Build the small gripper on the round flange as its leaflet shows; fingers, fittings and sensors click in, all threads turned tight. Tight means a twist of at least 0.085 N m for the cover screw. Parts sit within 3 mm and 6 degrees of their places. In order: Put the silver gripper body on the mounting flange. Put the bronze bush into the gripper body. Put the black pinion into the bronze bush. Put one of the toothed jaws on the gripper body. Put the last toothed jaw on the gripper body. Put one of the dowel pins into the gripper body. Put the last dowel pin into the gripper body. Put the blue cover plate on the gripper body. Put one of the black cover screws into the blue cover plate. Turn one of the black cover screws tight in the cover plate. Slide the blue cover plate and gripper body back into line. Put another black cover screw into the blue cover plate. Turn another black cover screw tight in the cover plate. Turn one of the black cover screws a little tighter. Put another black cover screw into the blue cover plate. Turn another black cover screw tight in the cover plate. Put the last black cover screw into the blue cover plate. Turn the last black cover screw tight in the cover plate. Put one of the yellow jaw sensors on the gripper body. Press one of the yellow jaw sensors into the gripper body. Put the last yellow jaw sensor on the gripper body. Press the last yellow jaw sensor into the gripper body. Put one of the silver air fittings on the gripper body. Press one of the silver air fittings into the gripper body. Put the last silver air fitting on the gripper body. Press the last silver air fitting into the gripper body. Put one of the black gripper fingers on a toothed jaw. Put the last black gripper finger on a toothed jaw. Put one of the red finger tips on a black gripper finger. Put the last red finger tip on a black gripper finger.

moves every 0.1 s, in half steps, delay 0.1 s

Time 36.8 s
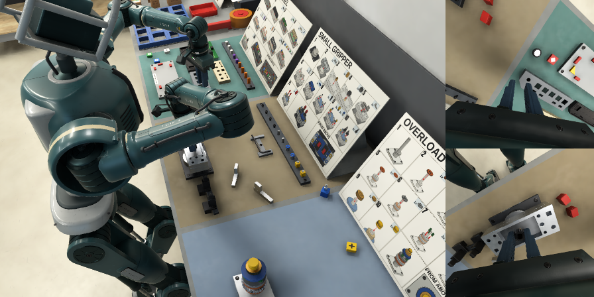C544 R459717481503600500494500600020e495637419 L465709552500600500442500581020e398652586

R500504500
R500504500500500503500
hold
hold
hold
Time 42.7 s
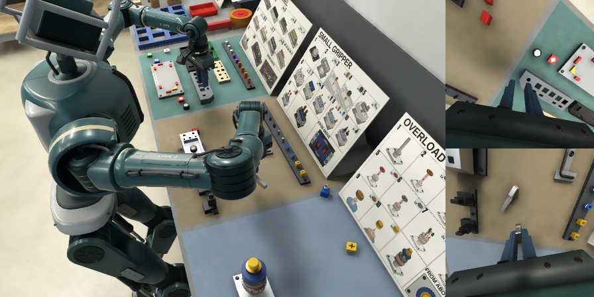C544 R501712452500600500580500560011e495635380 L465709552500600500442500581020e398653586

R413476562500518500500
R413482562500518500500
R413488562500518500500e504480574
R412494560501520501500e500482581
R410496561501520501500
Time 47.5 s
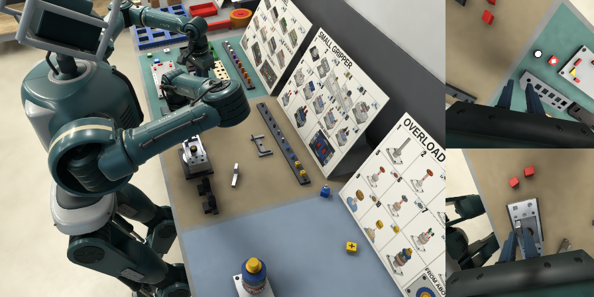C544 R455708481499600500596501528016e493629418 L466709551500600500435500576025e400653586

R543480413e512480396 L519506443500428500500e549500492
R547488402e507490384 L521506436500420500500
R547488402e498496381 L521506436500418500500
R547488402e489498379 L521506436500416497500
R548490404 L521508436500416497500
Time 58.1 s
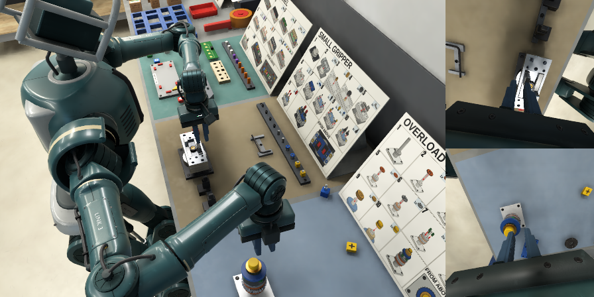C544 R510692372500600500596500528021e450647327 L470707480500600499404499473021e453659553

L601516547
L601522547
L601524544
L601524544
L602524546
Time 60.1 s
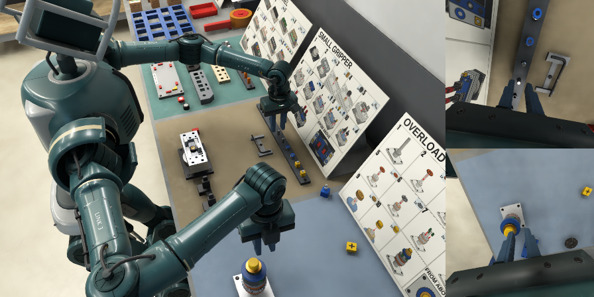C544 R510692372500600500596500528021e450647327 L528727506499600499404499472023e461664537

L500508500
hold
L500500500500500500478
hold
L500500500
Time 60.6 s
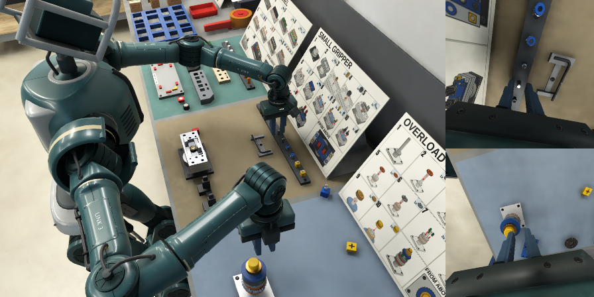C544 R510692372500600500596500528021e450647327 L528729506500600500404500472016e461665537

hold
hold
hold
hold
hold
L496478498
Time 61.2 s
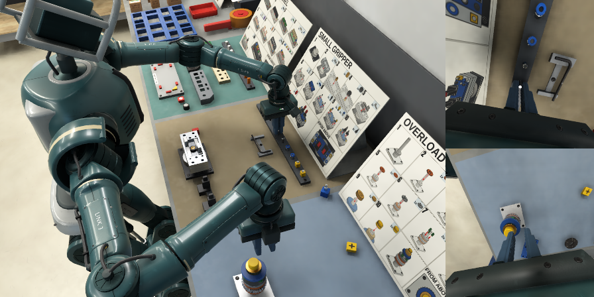C544 R510692372500600500596500528021e450647327 L529729506501600500404501472007e461665537

L489452497
L468430491
L445426490
L420442485
L402460483
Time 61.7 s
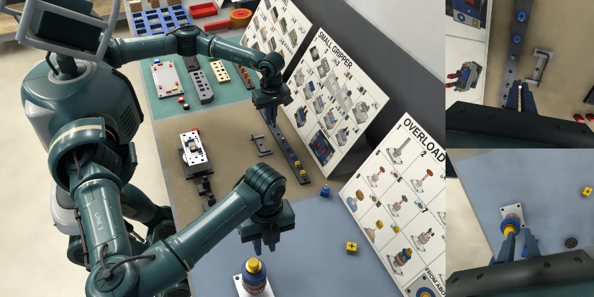C544 R510692372500600500596500528021e450647327 L520715504501600500404501472007e458659544

L395472481
L392476481
L391480479
L389480478
L392480478
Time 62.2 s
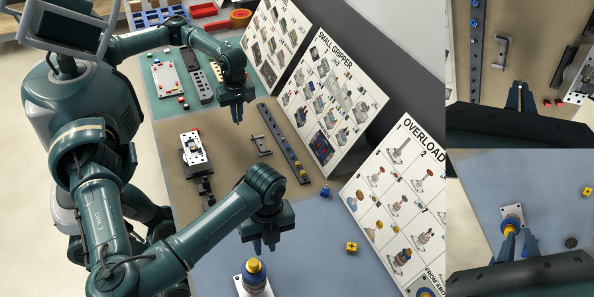C544 R510692372500600500596500528021e450647327 L489707498500600500404500472007e447658561

L392480478
L391482479
L391486479
L402502480
L419522484
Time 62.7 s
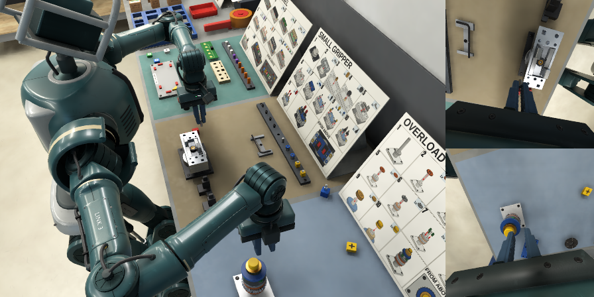C544 R510692372500600500596500528021e450647327 L461704493500600500404500472007e443658565

L454538490
L483544496
L497532500
hold
hold
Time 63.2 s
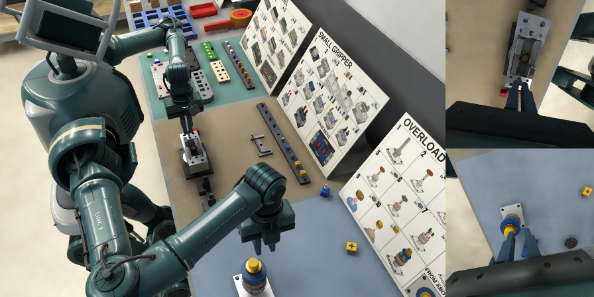C544 R510692372500600500596500528021e450647327 L455712492499600500404499472007e441662566

hold
L503502500
L504504502501500501500
L503510500
L500514500
L500518500
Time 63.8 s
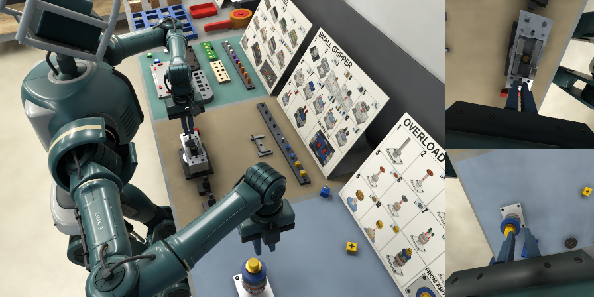C544 R510692372500600500596500528021e450647327 L456713492498600500404498472007e441663565

L500516500
L501516501
L500516500
hold
hold
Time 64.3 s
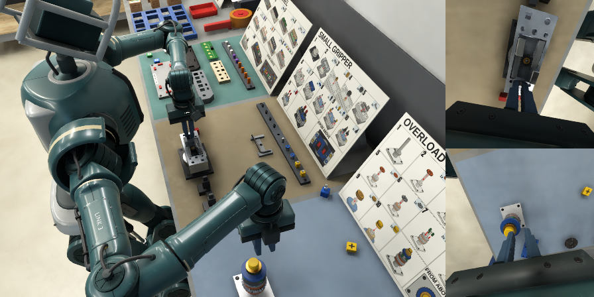C544 R510692372500600500596500528021e450647327 L456717492499600500404499472007e441665565

hold
L499506501499500501510
L499506501499500501506
L500504500500500500500
hold
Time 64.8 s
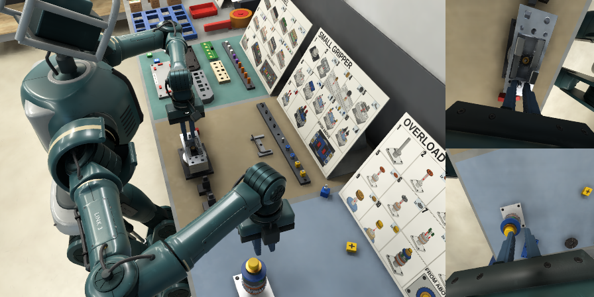C544 R510692372500600500596500528021e450647327 L455717492498600499404498472012e440665566

L501494501
L501476501
L508458500
L517448498
L542456502
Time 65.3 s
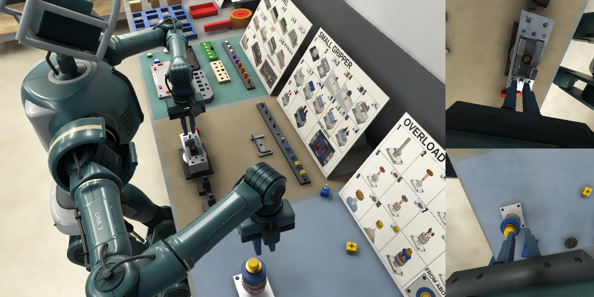C544 R510692372500600500596500528021e450647327 L457710492498600500404498472013e442661565

L576478504
L599502506500500500509
L609512505
L607516506
L607520506
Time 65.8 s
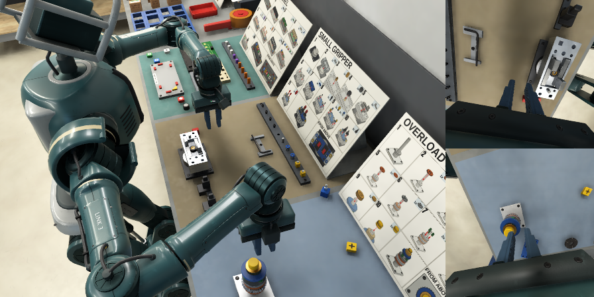C544 R510692372500600500596500528021e450647327 L482709493498600500404498472022e448660560

L607522506
L607522506
L607522506
L609522505
L606524505
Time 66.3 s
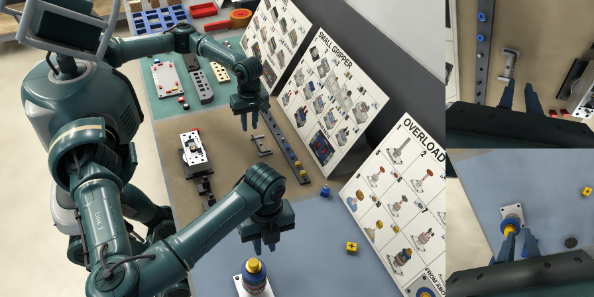C544 R510692372500600500596500528021e450647327 L510715495498600500404498472022e457660547

L603526505
L589526504
L569524503
L541518501500500497500
L517510501
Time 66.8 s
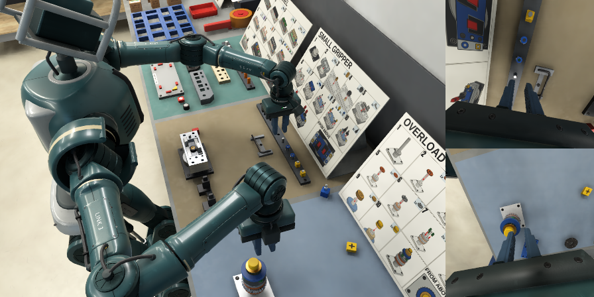C544 R510692372500600500596500528021e450647327 L530720496499600500404499472022e463661531

L504504502
hold
hold
L501518501
L501534501
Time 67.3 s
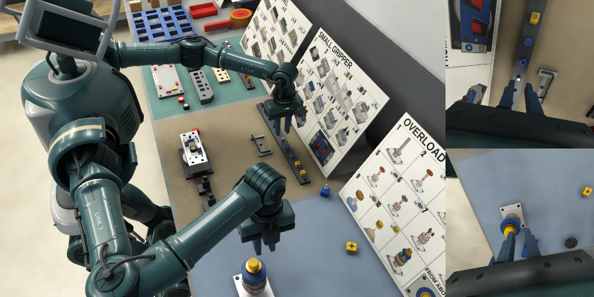C544 R510692372500600500596500528021e450647327 L531722496500600500404500472022e464661528

L501540501
L500532500
L499520499
L500508500
hold
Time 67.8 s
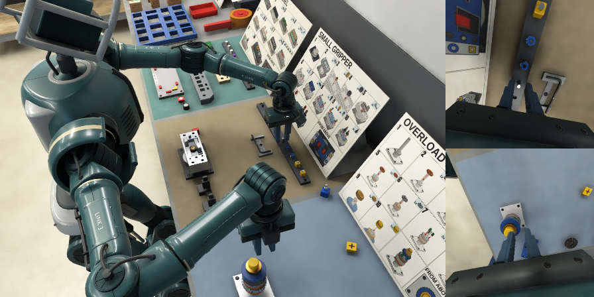C544 R510692372500600500596500528021e450647327 L531729496500600500404500472022e464665527

hold
L500500500500500500478
hold
hold
hold
hold
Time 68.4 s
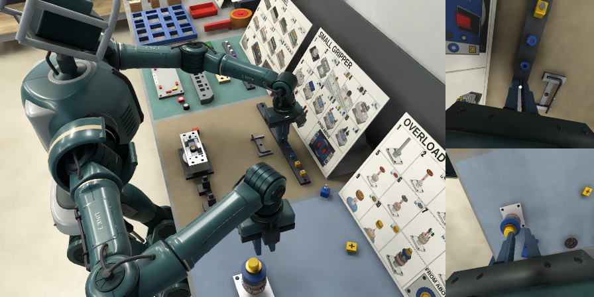C544 R510692372500600500596500528021e450647327 L532729496500600500404500472007e464665527

hold
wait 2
L496476498
L490452495
L470430487
L449428481
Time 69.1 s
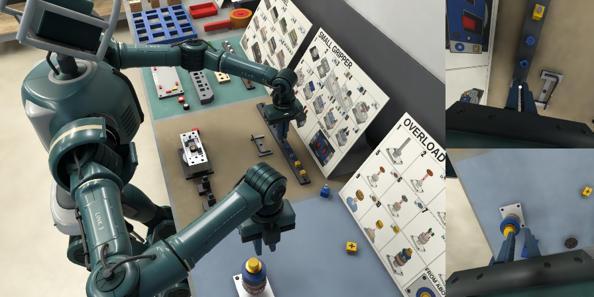C544 R510692372500600500596500528021e450647327 L530723495500600500404500472007e463661531

L427442472
L409460464
L400472460
L397476460
L396478459
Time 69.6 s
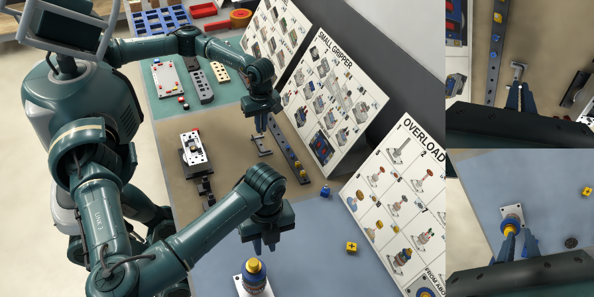C544 R510692372500600500596500528021e450647327 L508710487500600500404500472007e458658544

L396480459
L396480459
L396480459500500500500
L396482459
L397488460
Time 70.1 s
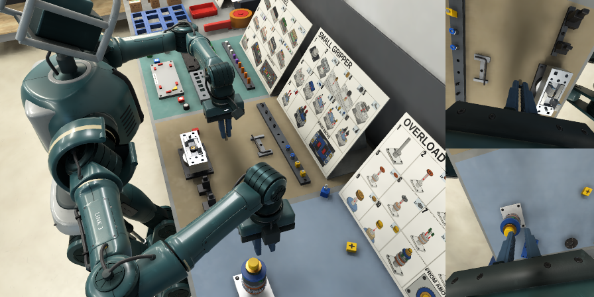C544 R510692372500600500596500528021e450647327 L481705476500600500404500472007e457658547

L407502462
L423520467
L453538480
L482544492
L497530500
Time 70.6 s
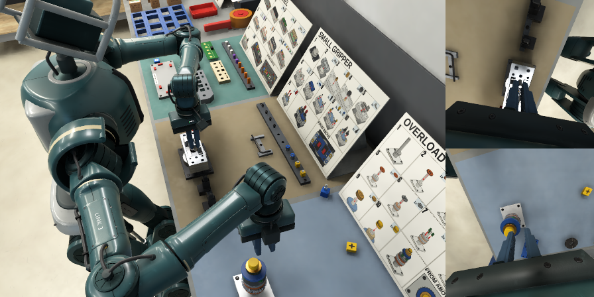C544 R510692372500600500596500528021e450647327 L461709469500600500404500472007e458662544

L500512500
L500502500
hold
hold
L503502500501500501500
L504504502
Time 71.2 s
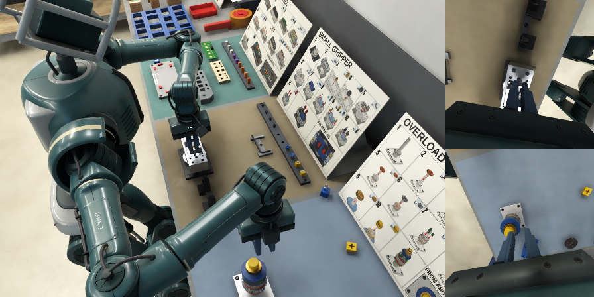C544 R510692372500600500596500528021e450647327 L461712469499600500404499472007e458663544

L503510503501500501500
L501514501
L500516500
L500516500
L500518500
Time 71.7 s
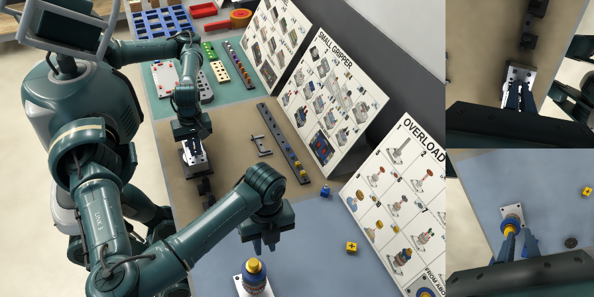C544 R510692372500600500596500528021e450647327 L462715469499600500404499472007e457665544

L500516500
L500510500
hold
hold
R508502476500508500540 L500504500500500500510
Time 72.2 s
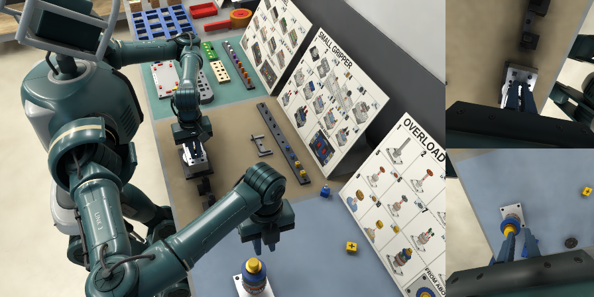C544 R510692372500600500596500528021e450647327 L462717469499600500404499472007e457666544

R519504449500516500540 L500500500500500500506
R526508424500524500540 L500484500
R529512410500528500537 L501466501
R530522404499530499500 L505452512
R530534407499530499500 L514448528
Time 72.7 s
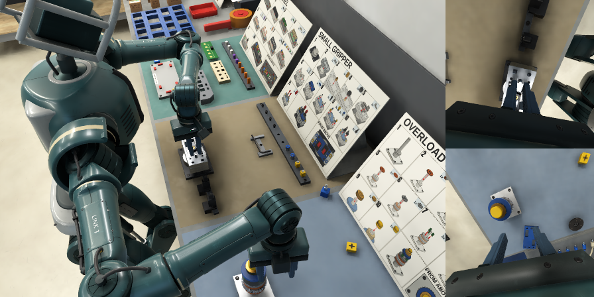C544 R516695353500600501600500507062e446649326 L462711470499600500404499472013e457663545

R528552417500526500500 L529466560
R524568428500524500500 L542488589499500501508
R521578439497520500500 L546502603
R519582449497516500500 L548504605
R512570465499510499500 L548504602
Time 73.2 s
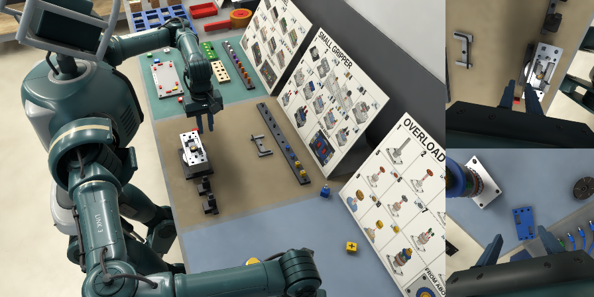C544 R523713334500600500599500486072e448649326 L473707492498600499404498472021e446659562

R505552482499506499500 L548502602
R503528495 L548502602501500499500
L548502602
L548504602
L548504602
